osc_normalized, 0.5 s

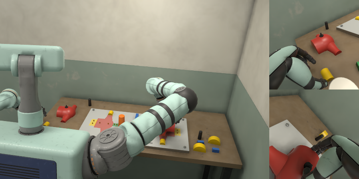R 571 -412 85, 1 7 -100, 0 -100 -7, 47, tips 14 10 94, 21 70 109, 2 69 106. L 519 234 44, -2 -45 -89, -100 5 0, 29, tips 13 -11 105, 13 -68 105, 5 -36 63. Base. Camera -466 -357 760, 89 11 -45, 14 -99 4

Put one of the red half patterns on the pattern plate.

[0.000, -0.010, -0.004, 0.000, 0.005, -0.006, 0.18, 0.000, 0.000, 0.000, 0.000, 0.000, 0.000, 0.000, 0.000, 0.000, 0.001, -0.011, -0.003, 0.000, 0.000, 0.000, 0.27, 0.000, 0.000, 0.000, 0.000, 0.000, 0.000, 0.000, 0.000, 0.000, 0.000, 0.000, 0.000]
